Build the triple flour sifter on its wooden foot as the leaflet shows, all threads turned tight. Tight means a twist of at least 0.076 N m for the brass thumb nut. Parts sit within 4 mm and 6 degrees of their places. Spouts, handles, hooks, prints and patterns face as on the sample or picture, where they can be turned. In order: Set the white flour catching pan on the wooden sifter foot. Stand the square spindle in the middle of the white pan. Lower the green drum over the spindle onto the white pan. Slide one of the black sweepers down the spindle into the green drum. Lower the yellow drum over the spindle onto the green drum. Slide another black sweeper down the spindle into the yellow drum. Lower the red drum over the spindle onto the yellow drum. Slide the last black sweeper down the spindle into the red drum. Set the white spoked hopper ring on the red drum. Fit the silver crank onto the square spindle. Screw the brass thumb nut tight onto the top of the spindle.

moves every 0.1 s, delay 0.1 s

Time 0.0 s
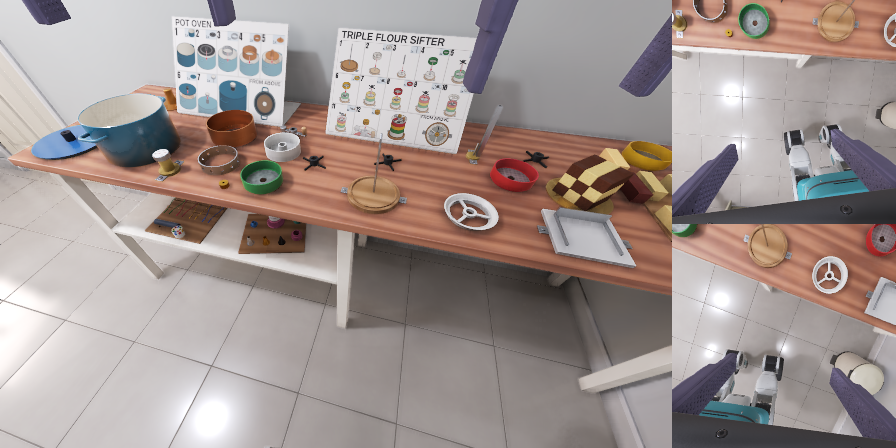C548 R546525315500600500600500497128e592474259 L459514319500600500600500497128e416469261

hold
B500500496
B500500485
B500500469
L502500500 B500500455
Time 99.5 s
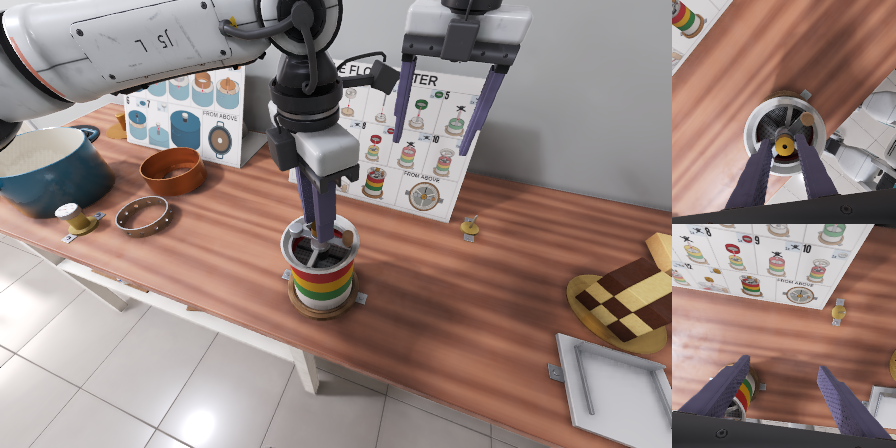C548 R535560350500600500594500465092e583505293 L491579321501600501551500414034e418523304

L500500500500456500500
L500500500500448500500
L500500499500448500500e501490498
L500500500500448500500
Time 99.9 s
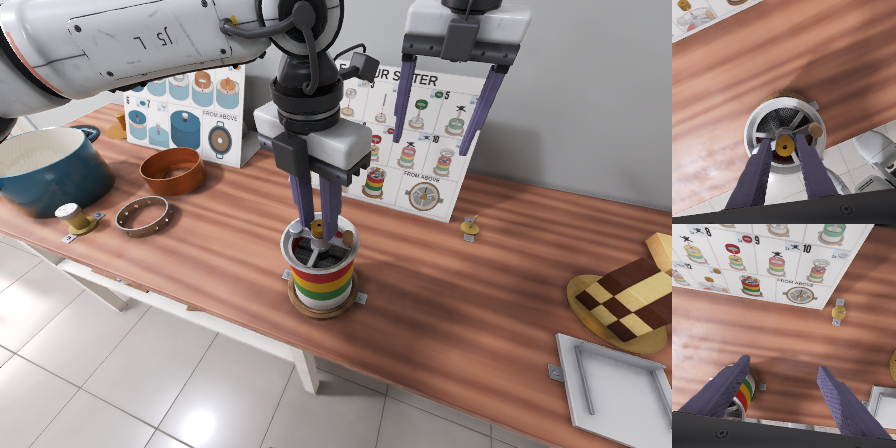C548 R535560350500600500594500465092e583505293 L491579321500600501587500450034e419522304

L500500500500447500500
L500500500500447500500
L500500500500448500500
L500500500500448500500e501492498
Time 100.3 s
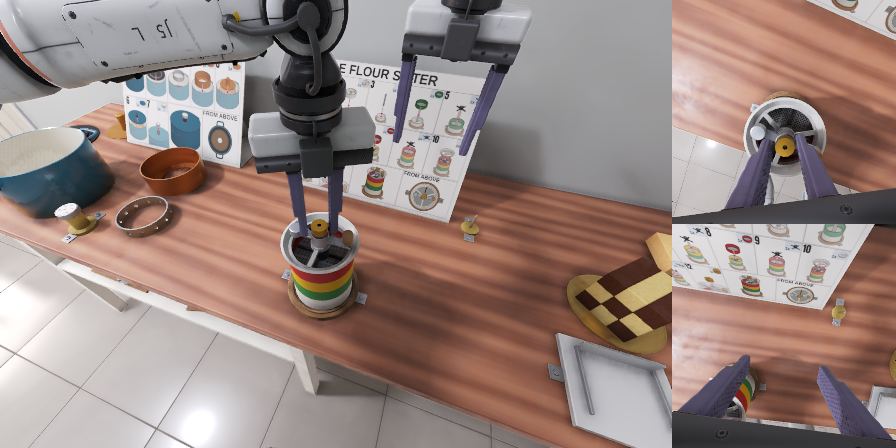C548 R535560350500600500594500465092e583505293 L491579321499600501596500527034e419518303

L500500500500447500500
L500500500500447500500
L500500499500448499500
L500500499500448499500e499489496
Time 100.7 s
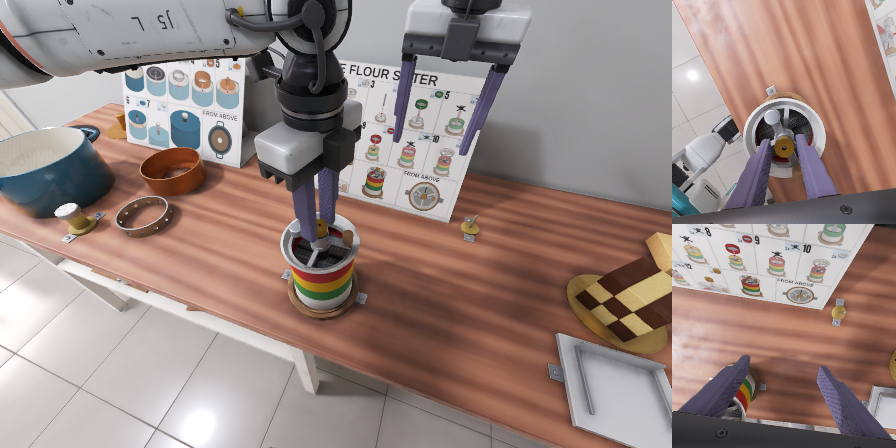C548 R535560350500600500594500465092e583505293 L491579321498600500549501587034e420515302

L500500500500448500500
L500500500500448500500
L500500500500447500500
L500499500500447500500
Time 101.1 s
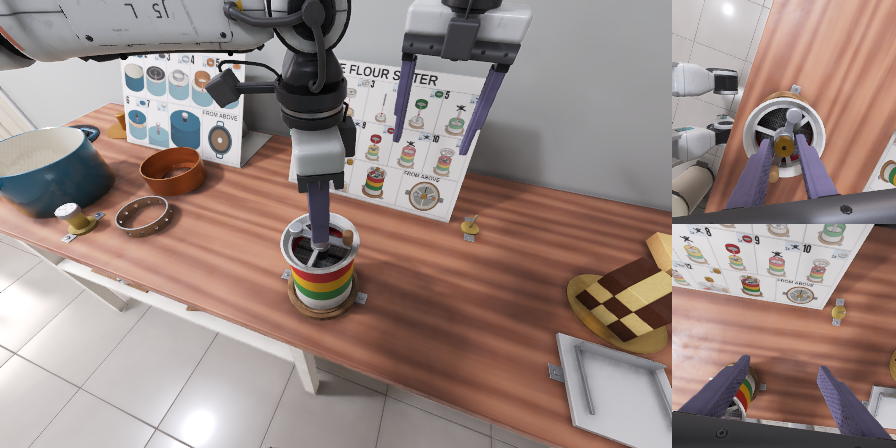C548 R535560350500600500594500465092e583505293 L491579320499600499474500596034e420511301

L500500500500448500500
L500500500500448500500e500488495
L500500500500447500500
L501500500500447500500
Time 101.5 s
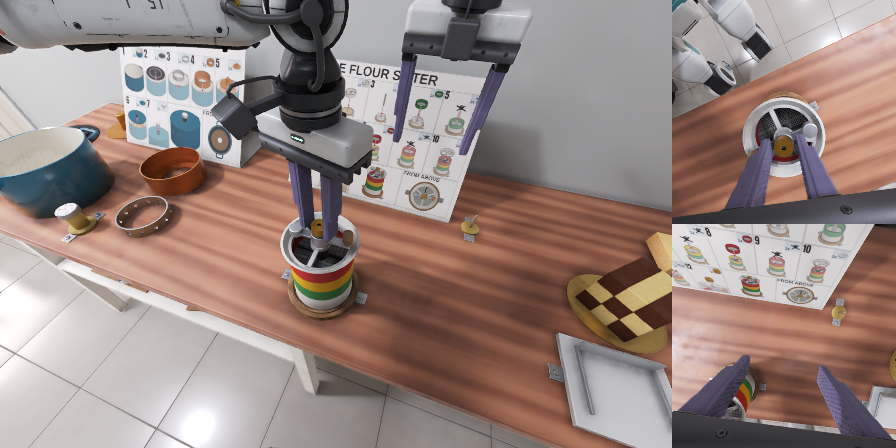C548 R535560350500600500594500465092e583505293 L491579320500600499413500549034e420507299

L500500500500448500500
L500499500500448500500
L500500500500448500500e503486493
L501500500500448500500
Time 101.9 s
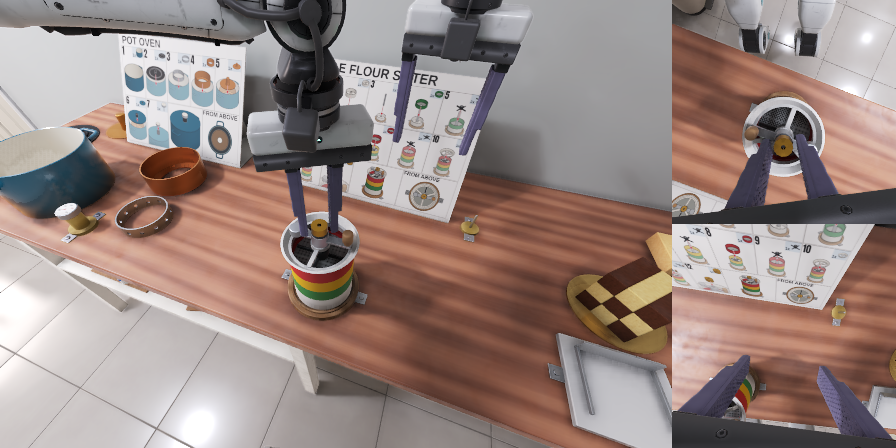C548 R535560350500600500594500465092e583505293 L491578320501600499404500473034e420502297

L500500500500448500485
L500500500500448500500
L500500500500451500500
L500500500500470500500
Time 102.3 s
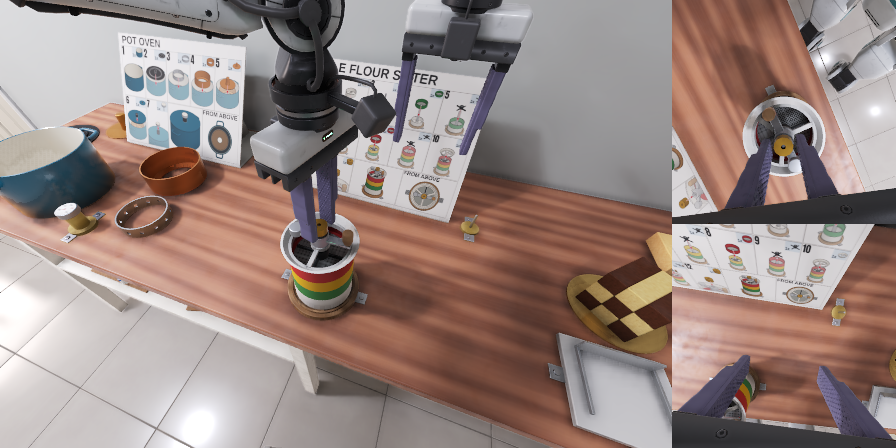C548 R535560350500600500594500465092e583505293 L492578320501600500451501413034e422496294

L500500500500493500500
L500500500500521500500
L500500500500543500500
L500500500500552500494
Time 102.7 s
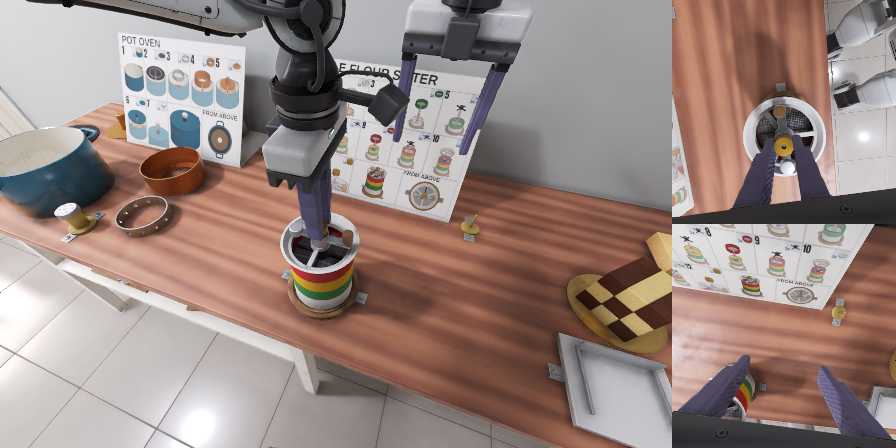C548 R535560350500600500594500465092e583505293 L492578320501600500463501407024e422495294

L500500500500553500500e497511506
L500500500500554500500
R500500500 L500500499500554500500
L500500499500554500500
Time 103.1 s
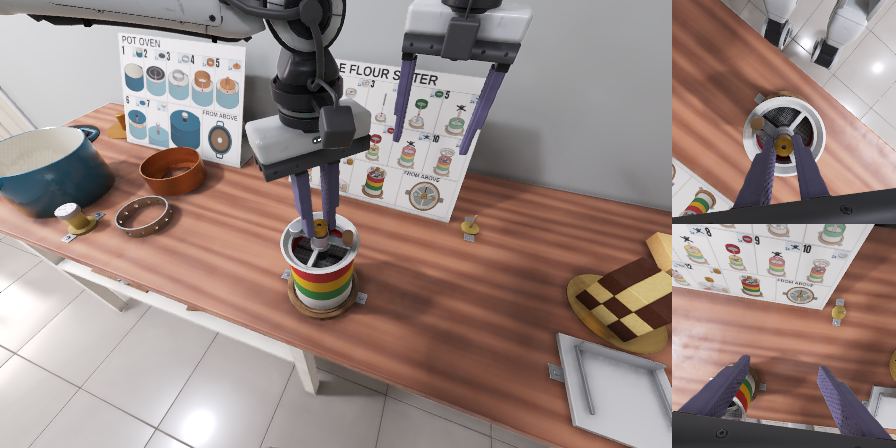C548 R535560350500600500594500465092e583505293 L492579321501600499408500461024e421501297

L499500499500554500500
L499500499500554500500
L499500499500554500500
L499500500500554500500e500507503
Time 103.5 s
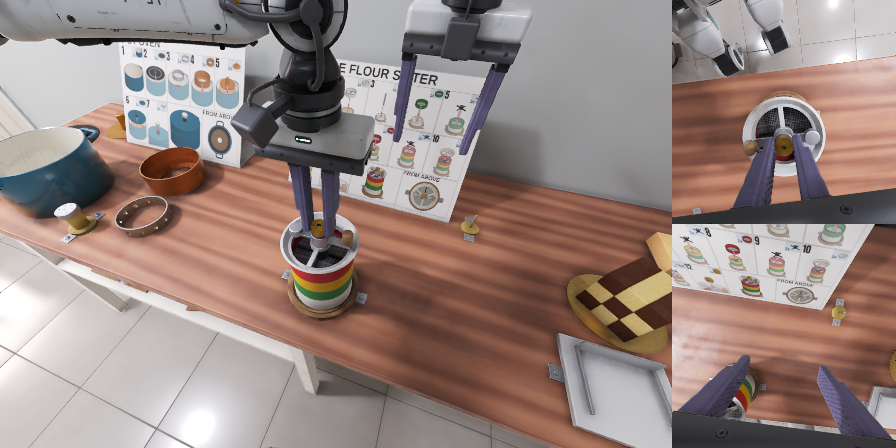C548 R535560350500600500594500465092e583505293 L492579320500600499408500540024e420507299

L499500500500554500500
L499500500500554500500
L499500500500554500500
L499500500500554500500
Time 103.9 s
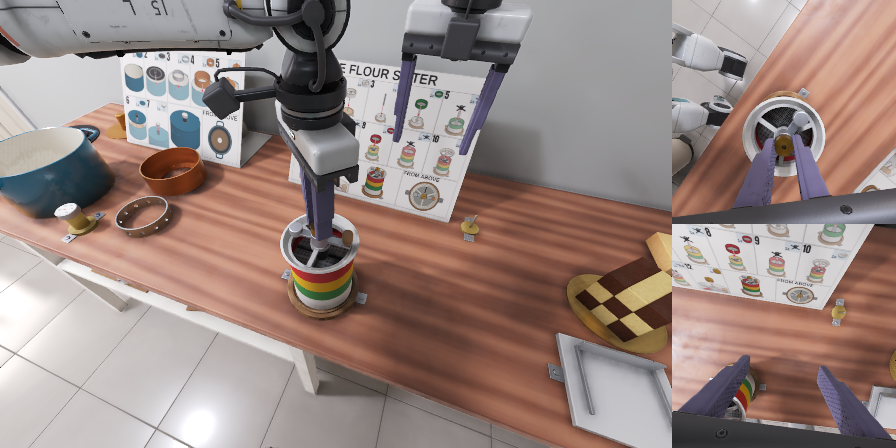C548 R535560350500600500594500465092e583505293 L492579320499600499466501594024e420511301

L499500500500554500500
L499500500500554500500
L499500500500554500500e499504501
L499500500500554500500
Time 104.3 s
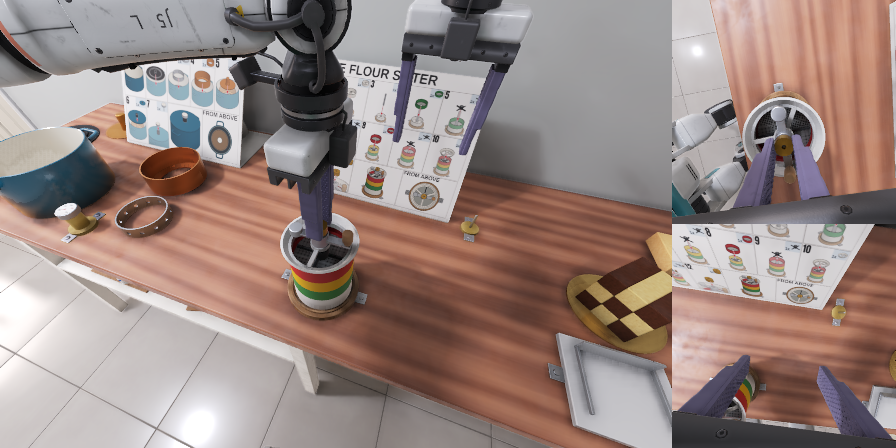C548 R535560350500600500594500465092e583505293 L492579320499600500545500589024e419515302

L499500500500554500500
L499500501500554500500
L499500501500554500500
L499500501500554500500
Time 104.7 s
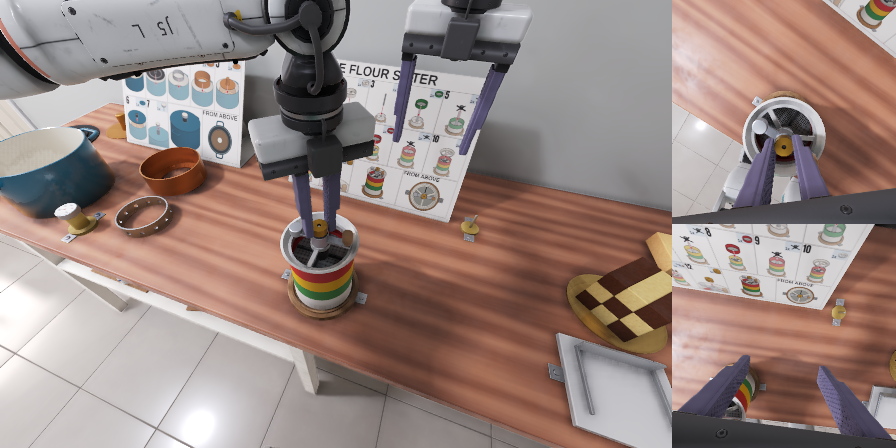C548 R535560350500600500594500465092e583505293 L492579320499600501598500519024e419519303

L499500501500554500500
L499500501500554500500e499505501
L500500501500554500500
L500500500500554500500
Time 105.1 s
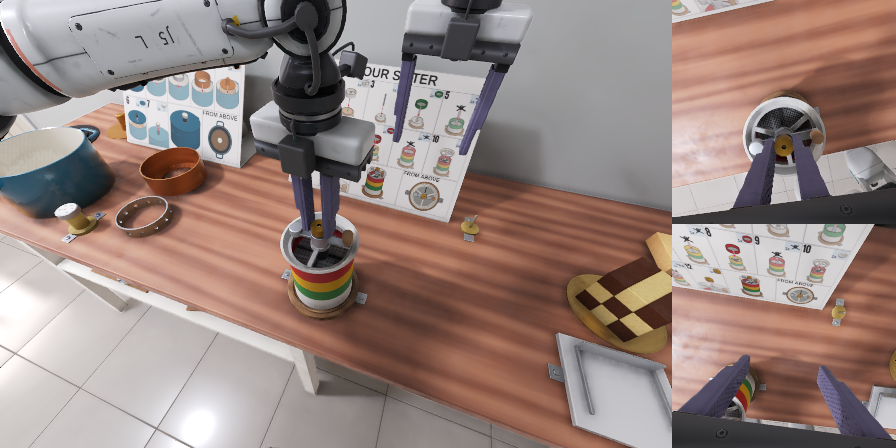C548 R535560350500600500594500465092e583505293 L492579320500600501587500451024e419521304

L500500500500550500510
L500500500500531500500
hold
hold
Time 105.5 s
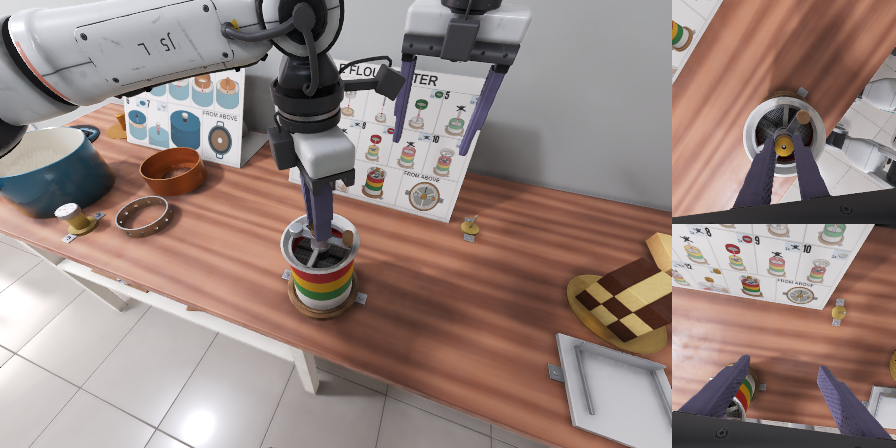C548 R535560350500600500594500465092e583505293 L492579320501600501538501407024e419524304

hold
L500500500
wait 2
L500500500500477500500
L500500500500455500500e499492498
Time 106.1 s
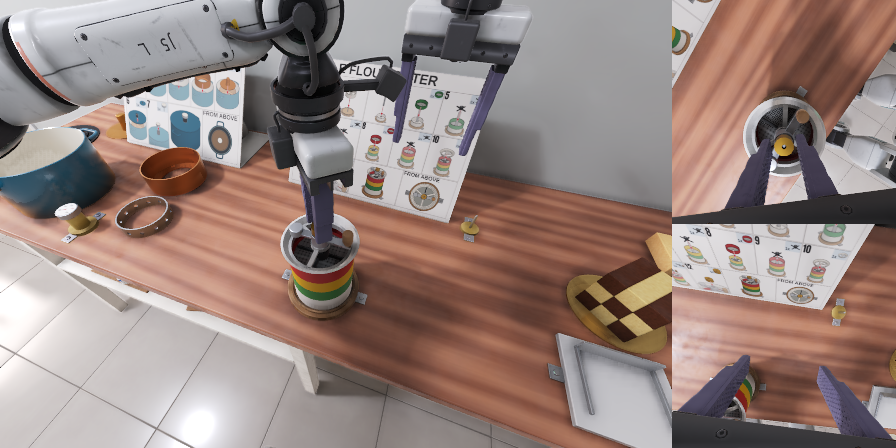C548 R535560350500600500594500465092e583505293 L492579320501600501541500409034e419524304

L500500500500447500500
L500499500500446500500
L500500500500446500500
L500500500500446500500
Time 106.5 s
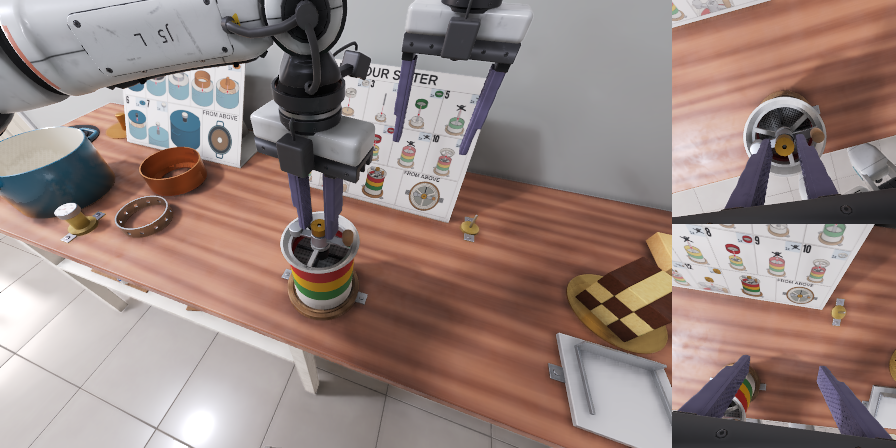C548 R535560350500600500594500465092e583505293 L491578321500600501594501465034e419521304

L500500500500446500500
L500500500500446500500e500491498
L500500500500446499500
L500500500500446500500
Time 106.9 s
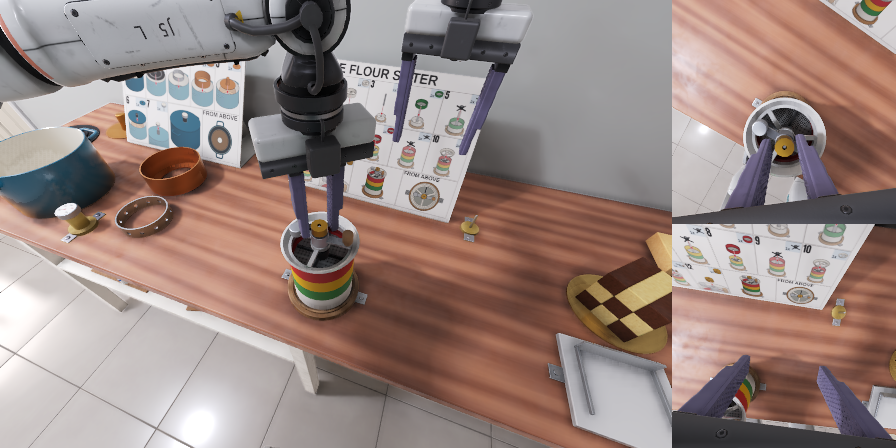C548 R535560350500600500594500465092e583505293 L491579321499600501590501544034e419518303

L500500499500447500500
L500500500500447500500e500490497
L500500500500446500500
L500500500500446500500
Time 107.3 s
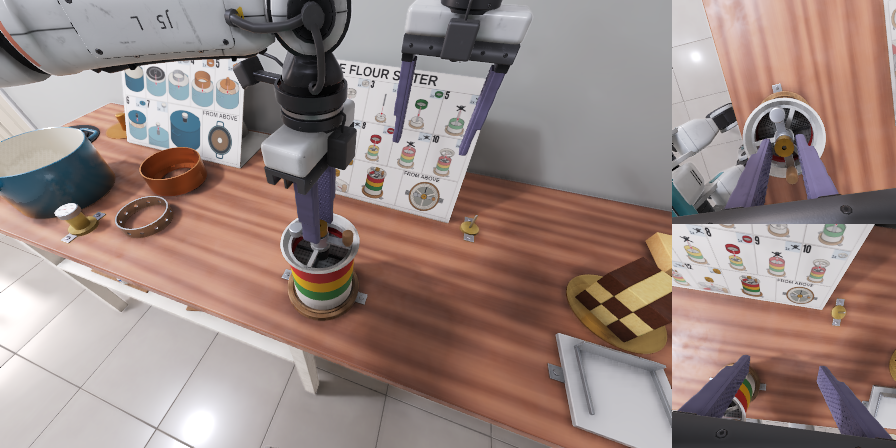C548 R535560350500600500594500465092e583505293 L491579321499600500531501595034e419515302

L500500500500446500500
L500500500500446500500
L500499500500446500500e499488495
L500500500500446500500
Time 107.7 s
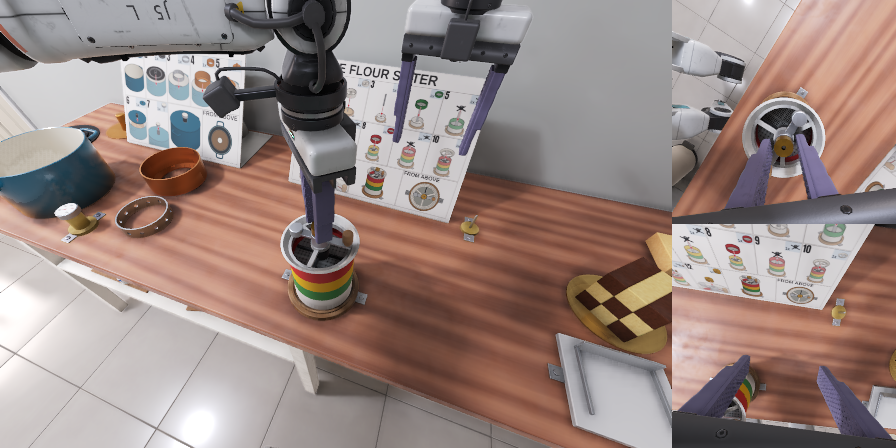C548 R535560350500600500594500465092e583505293 L491579320499600499453501588034e420511301

L500500500500446500500
L500500500500446500500
L500500500500446500500
L500500500500446500500
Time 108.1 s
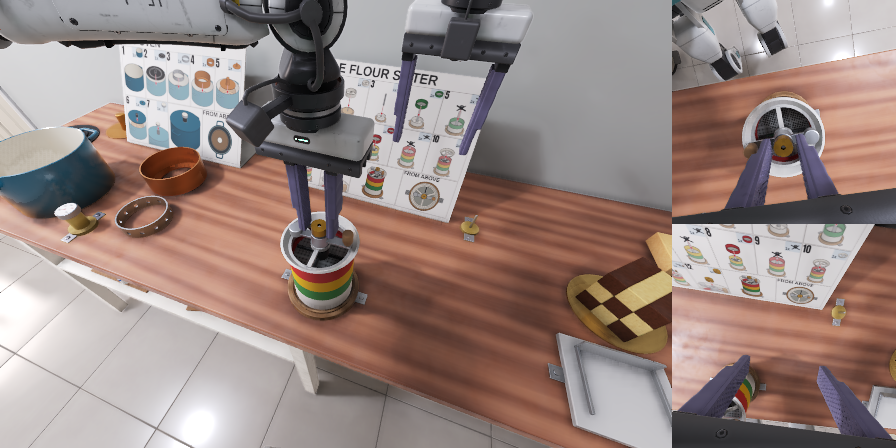C548 R535560350500600500594500465092e583505293 L491579320500600498403501526034e420506299

L500500500500447500500e501485493
L500500500500447500500
L501499500500446501500
L501500500500446500485
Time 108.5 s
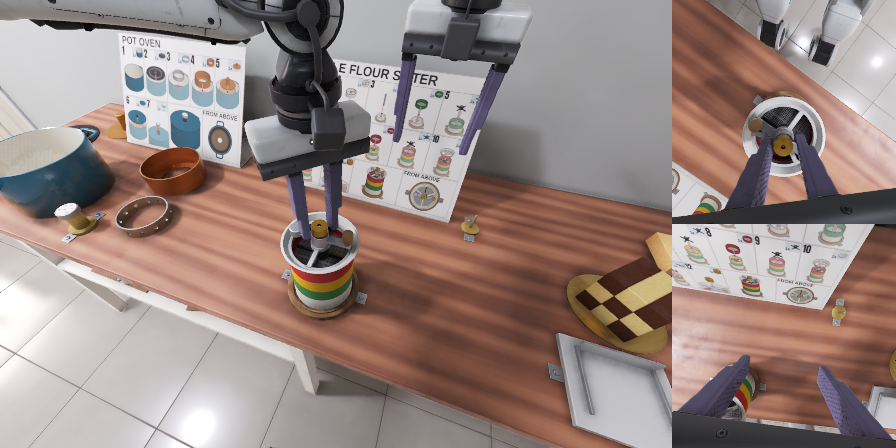C548 R535560350500600500594500465092e583505293 L491579320501600499414501449034e420501297

L500500500500446500500
L499500500500450500500
L500500500500469500500
L500500500500493500500
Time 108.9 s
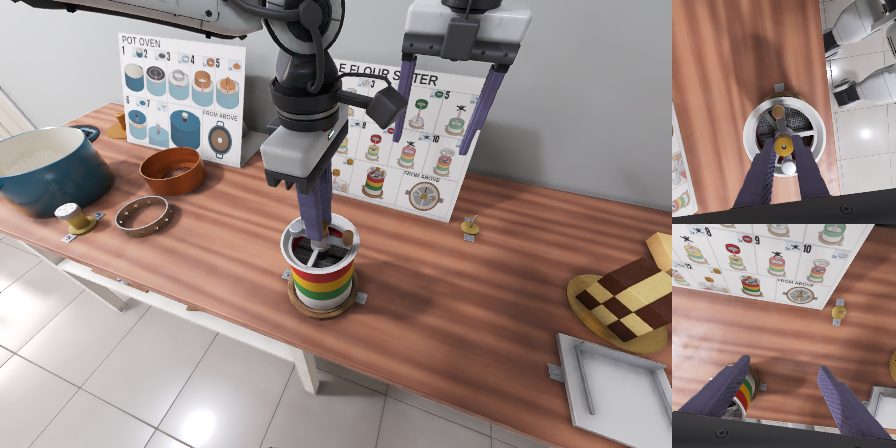C548 R535560350500600500594500465092e583505293 L492579321501600500472501404024e422495294

L500500500500521500500
L500500500500543500494
L500500500500552500500
L500500500500553500500
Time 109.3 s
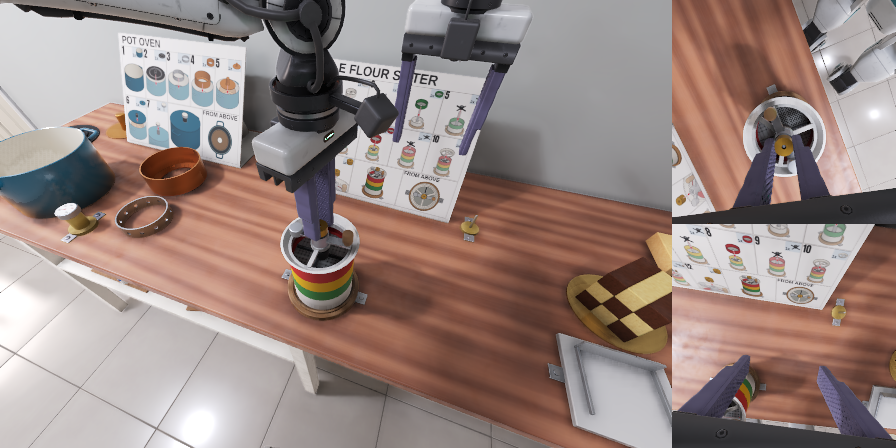C548 R535560350500600500594500465092e583505293 L492579320501600500438501422024e421497295

L500500500500554500500e498510505
L500500500500554500500
L499500499500554500500
L499500499500554500500
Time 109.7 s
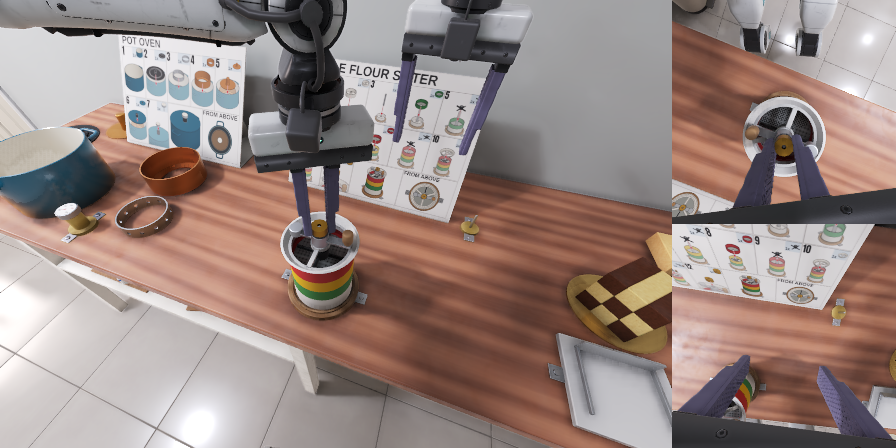C548 R535560350500600500594500465092e583505293 L492579321501600499400501491024e420503298

L499500499500554500500
L499500500500554500500
L499500500500554500500
L499500500500554500500e499508503
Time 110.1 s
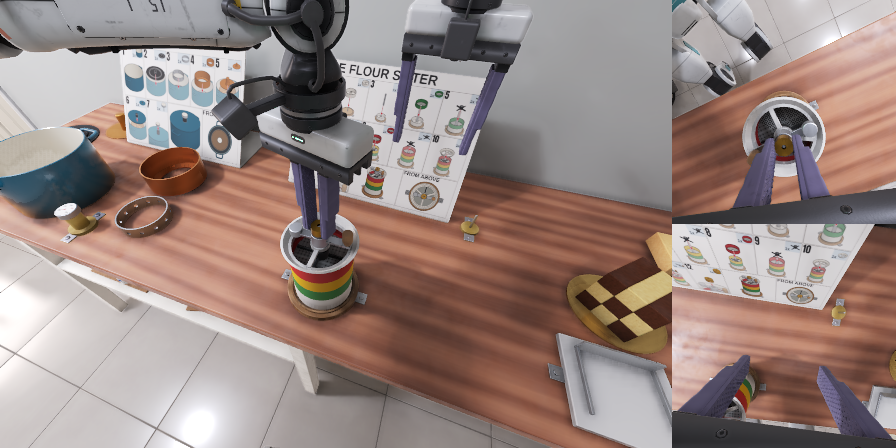C548 R535560350500600500594500465092e583505293 L492579320500600499425501566024e420508300

L499500500500554500500
L499500500500554500500
L499500500500554500500
L499500500500554500500
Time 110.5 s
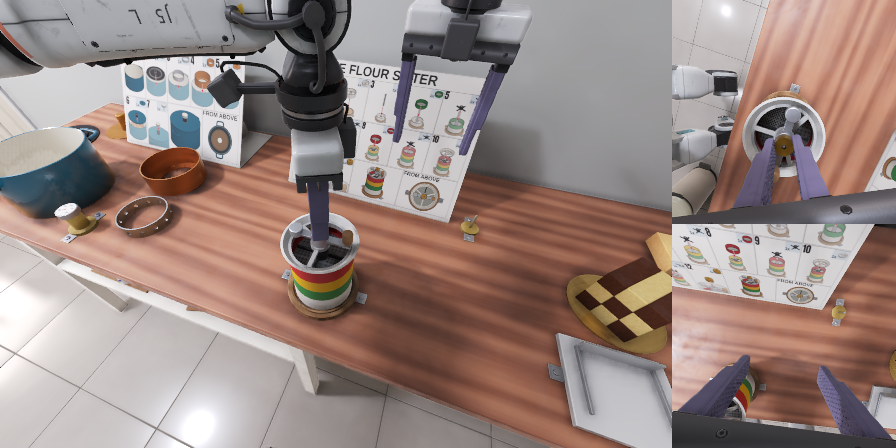C548 R535560350500600500594500465092e583505293 L492579320499600499496501600024e420512301

L499500500500554500500e498506501
L499500500500554500500
L499500500500554500500
L499500500500554500500
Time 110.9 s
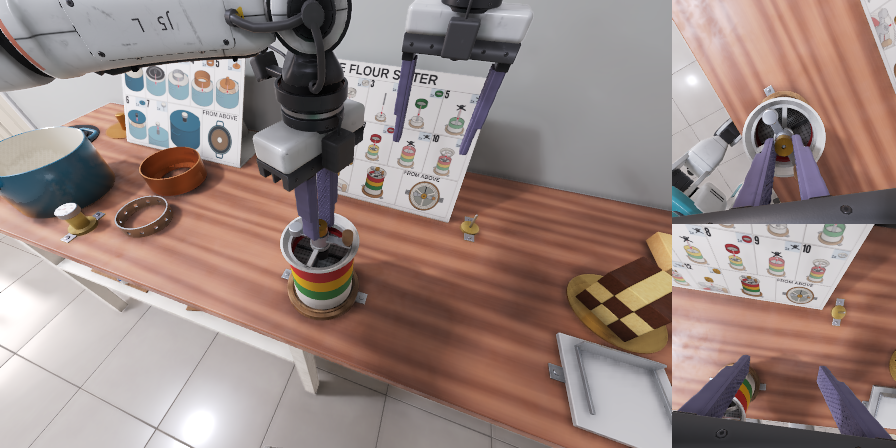C548 R535560350500600500594500465092e583505293 L492579320499600500570501572024e419516302

L499500500500554500500
L499500501500554500500e498505501
L499500501500554500500
L499500501500554500500
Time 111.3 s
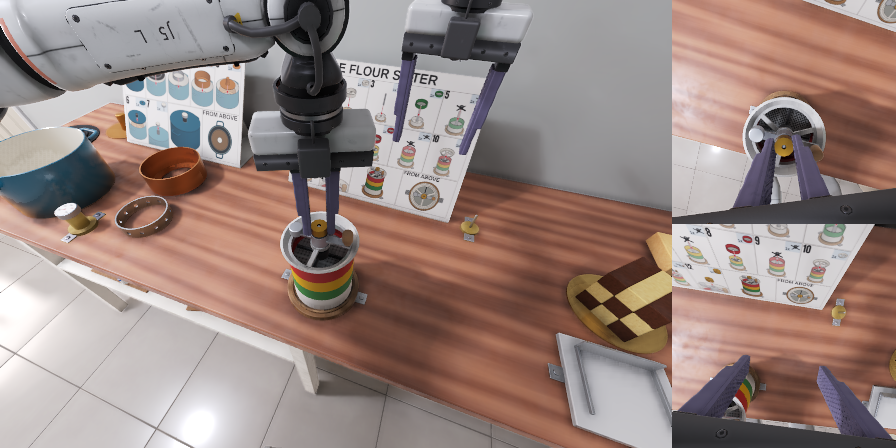C548 R535560350500600500594500465092e583505293 L492579321499600501600501499024e419519303

L499500500500554500500
L500500500500554500500
L500500500500554500500
L500500500500550500510e498503500
